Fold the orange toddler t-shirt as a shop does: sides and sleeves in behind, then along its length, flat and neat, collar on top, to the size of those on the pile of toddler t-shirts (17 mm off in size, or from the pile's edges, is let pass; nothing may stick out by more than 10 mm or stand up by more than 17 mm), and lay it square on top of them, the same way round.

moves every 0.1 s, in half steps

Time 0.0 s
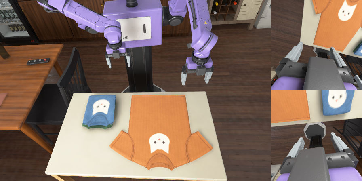C550 R462670433500600500400500497094e390586465 L553661386500600500400500498094e551579466

hold
B500500503
B502500512
B504500525
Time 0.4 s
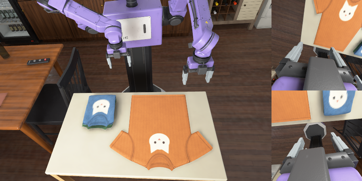C550 R464670432500600500400500495094e391586464 L555661387500600500400500496094e552579466

R503500499 L503500499 B505500538
L504502500 B506500549
B508500559
L503500504 B510501567
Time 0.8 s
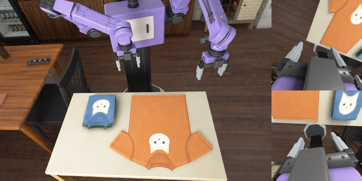C550 R477670427500600500402500481094e399586450 L574661396500600500402500481094e558579473

B511501574
R503500499 B511501578
L504500502 B511501581
B512501582
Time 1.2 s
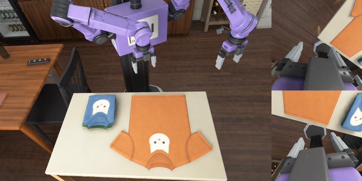C550 R499670423500600500409500460094e417586428 L600661415500600500409500460094e567579486

B512501581
B511501578
B510501573
B509501566
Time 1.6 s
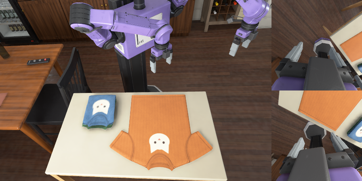C550 R520670425500600500420500441094e440586412 L621661439500600500419500441094e573579501

L498498499 B508501556
B507500546
B505500535
R496500498 L497500496 B503500523
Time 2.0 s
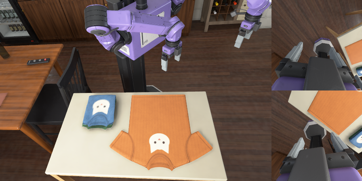C550 R532670428500600500428500431094e456586404 L630661454500600500427500431094e575579511

B502500511
L496498498 B509500502
B524500500
B538500499
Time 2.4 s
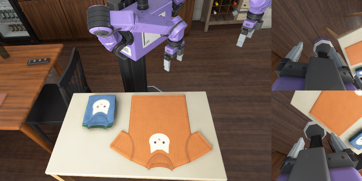C550 R536669425500600499428500430094e461586400 L634660452501600499428500430094e578579510

L510508489 B544500499
B539500499
B525500499
B510500497
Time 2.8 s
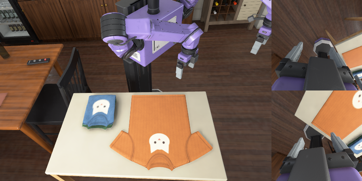C550 R548670412499600501428500430094e471586389 L646662439499600501428500430094e589579498

B502500490
B501500479
R498500499 L498500499 B503500467
L504506491 B505500456
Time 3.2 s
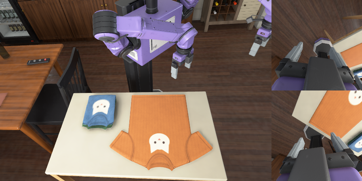C550 R541669411500600500424500435094e466586390 L641661431500600500424500435094e590579493

L502504492 B507500446
R496500498 B508500437
B509499430
L496498498 B510499424
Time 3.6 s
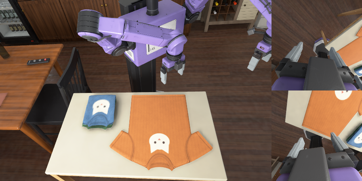C550 R527669402500600500413500450094e451586395 L629661404500600500413500451094e591579476

B510499420
R499500497 B510499417
B511499416
B511499416
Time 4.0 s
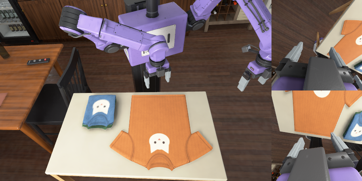C550 R508670395500600500404500472094e432586407 L607661372500600500404500472094e587579452

B510499419
B509499423
B509499429
B509499435
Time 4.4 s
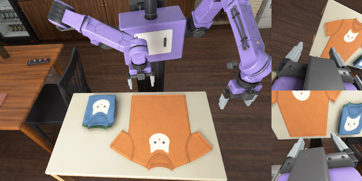C550 R489670393500600500400500493094e418586421 L581661350500600500400500494094e578579431

R502500501 B507500444
L502500501 B506500454
B504500465
B503500475
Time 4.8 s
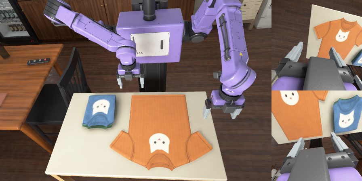C550 R479670394500600500400500506094e410586431 L565661339500600500400500506094e571579419

L504500502 B502500487
R504500500 L505500503
R503500499 L504500502
hold
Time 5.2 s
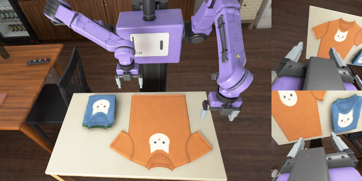C550 R478670394500600500400500507094e409586433 L563661338500600500400500508094e569579417

hold
hold
hold
hold
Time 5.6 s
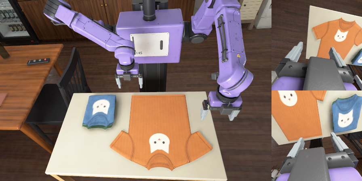C550 R478670394500600500400500507094e410586433 L563661338500600500400500507094e570579418

R501500498500498500460 L500502500500502500460
R500506491500494500460 L498508499500506500460
R498514481500486500460 L493516497500512500460
R498524468500478500487 L488528492500522500484
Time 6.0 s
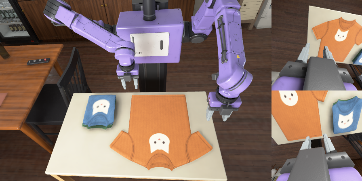C550 R478671392500600500400500503043e410586432 L563662338500600500401500511042e570579417

R496532454500468500500 L486538489500530500500
R496540445500462500500 L482546487500538500500
R495544437500456500500 L480552486500544500500
R496546436500454500500e500548445 L478554485500546500500
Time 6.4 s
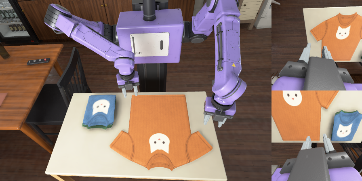C550 R477676384500600501401500484043e410591425 L560669336500600500405500530042e570582414

R497548434498454499500e500552445 L480556486500546500500
R495548433498454499500e501552447 L478556485500546500500
R496548431498454499500e504552451 L478558485500546500500
R495548433498452499500e508552453 L478556485499546502500
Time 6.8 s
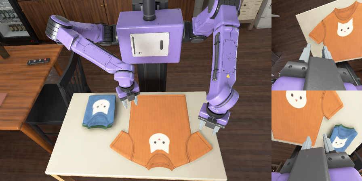C550 R477684374500600501408500460043e410599417 L557678334500600500415500553042e571586408

R495548433500452500500e508554455 L478556485499546502500
R495548433497452501500e509552458 L477556487499546502500
R496548431497454501500e511554459 L477556487500546500500
R496548431497454501500 L477556487500548500500
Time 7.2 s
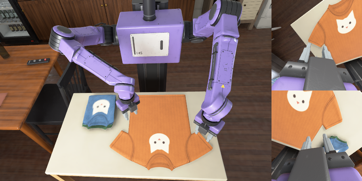C550 R476691363500600500421500438043e412607410 L553687332500600501430500572042e572591403

R496548431500454500500 L478556485498546499500
R497548434500452500500 L478556485498546499500
R497548434498452499500 L478558485500546500500
R497548434498452499500 L478556485500546500500
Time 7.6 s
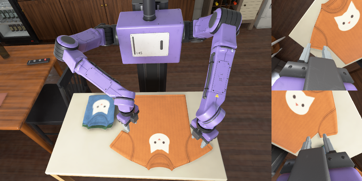C550 R475699353500600501439500421043e414615404 L550695329500600500450500587042e572596399

R495548433498452499500e519560469 L478556485499546502500
R496546431498452499500e524562469 L478556485499546502500
R495548433498454499500 L478556485499546502500
R496548431498454499500 L478556485500546500500
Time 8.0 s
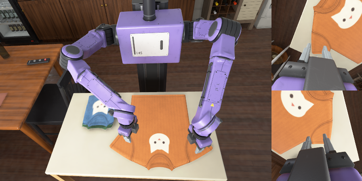C550 R475706343500600501461500408043e418624400 L547704327500600500472499596042e572603394

R495548433498454499500 L478556485498546499500
R496544436498454499500 L480554486498546499500
R496542440497458501500 L479552488500542500500
R499534448497464501500 L483544489500536500500
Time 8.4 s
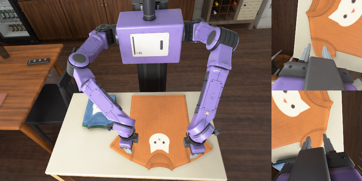C550 R474713333500600500484500401043e423632396 L544712325500600501496499600042e571610390

R498528459497472501500 L486534491500528500500
R500516473500482500500
L496510498
hold
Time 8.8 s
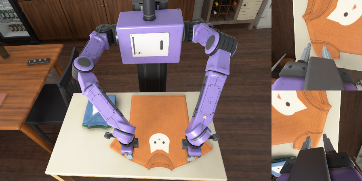C550 R474716329500600501494501400043e428637395 L542716324500600501506499600042e570615388

hold
R500500500
hold
R500502500 L500500500
R499506502 L500506500
R501512503 L499512502
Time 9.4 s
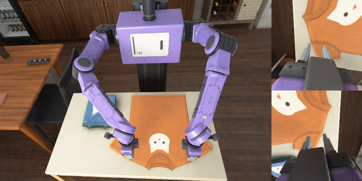C550 R474716329500600500494500400043e428637395 L542716324500600500506500600042e570615388

R500522504 L500522504
R500530504e497518501 L500530504
R500536504e498524499 L502536505
R501540503 L500540504
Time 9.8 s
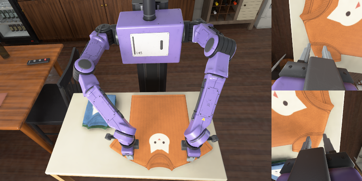C550 R474720329500600500494500400043e428639395 L542720325500600501506499600042e570617387

R501540503 L501540503
R501538503 L499540502
R499534502 L499534502
R500526500 L499526502
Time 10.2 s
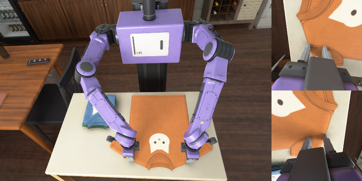C550 R474726330500600501494501400043e429642394 L542726325500600501505499600042e569620386

R498516499 L499518502
R500510500498500499497
R498510499500500500490 L500512500
R498510499
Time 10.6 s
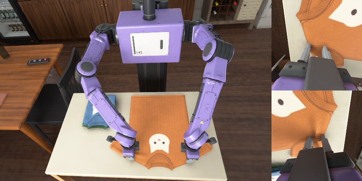C550 R474727330500600500494500400033e429643394 L542727325500600500505500600042e569621386

R499510497500500500509
hold
hold
R498510499
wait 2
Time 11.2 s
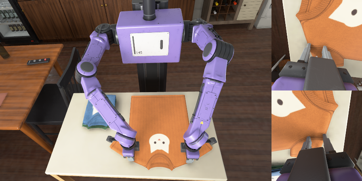C550 R474727330500600500494500400042e429643394 L542727325500600500506500600042e569621386

R498508499499500502490 L500508500500502500490
R498506499499500502490 L500506500500502500490
R498504499499500502490 L500506500500500500490
L501506498500500500490
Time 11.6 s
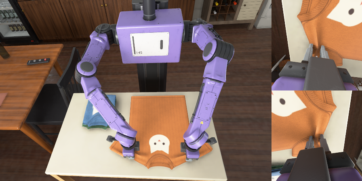C550 R474727330500600500494500400024e429643394 L542727325500600500506500600022e569621386

R499506497500500500500
hold
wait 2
R498506499500500500490 L501506498500500500490
R498506499500500500490 L501506498500500500490
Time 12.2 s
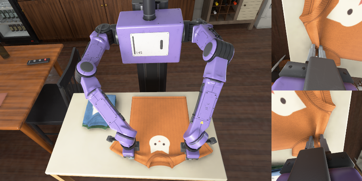C550 R474727330500600500494500400015e429643394 L542726325500600500506500600013e569621386

R498506499500500500493 L501506498500500500493
R499506497500500500493 L501506498500500500494
L501506498500500500495
hold
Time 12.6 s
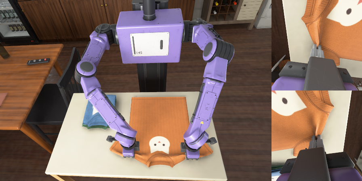C550 R474727330500600500494500400006e429643394 L542726325500600500506500600004e569621386

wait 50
R498502499 L500504500
R498492499e500492500 L500494500e502490501
R498478499e500476500 L500478500e502476501
R498458499500500500495e500460500 L500458500e502458501
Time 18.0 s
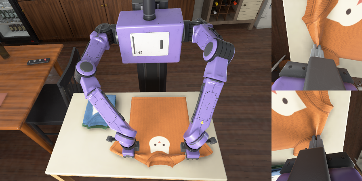C550 R474726330500600500494500400006e429642394 L542726325500600500506500600004e569620386

R498440499e498444499 L502438501e502442501
R499430502e498436499 L502430501e501434503
R500432500e500436500 L502432501e502436501
R500438500e500440500 L502438501e500440500
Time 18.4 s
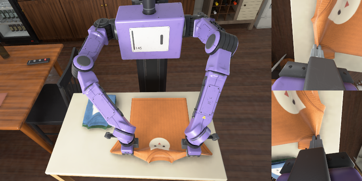C550 R474716330500600500494500400004e428633394 L542716325500600500506500600004e569611386

R500444500e500444500 L500444500e500444500
R500444500e500446500 L500446500e500444500
R500440500e500442500 L500442500e500442500
R499440502e502442501 L500442500e500442500
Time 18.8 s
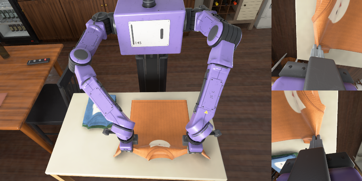C550 R474707330500600500494500400004e428624394 L542707325500600500506500600004e569602386

R500440500e503440499 L500440500e500442500
R500446500e503444499 L500446500e500444500
R500444500e503442499 L500442500e500442500
R500446500e502444501 L500446500e498444499
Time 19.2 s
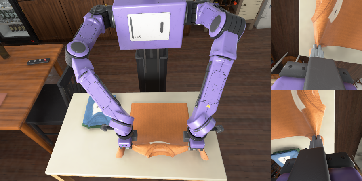C550 R474699330500600500494500400004e428615394 L542699325500600500506500600004e569593386

R500452500e503448499 L500452500e499448497
R499466502 L500466500e496462498
Le498478499
hold
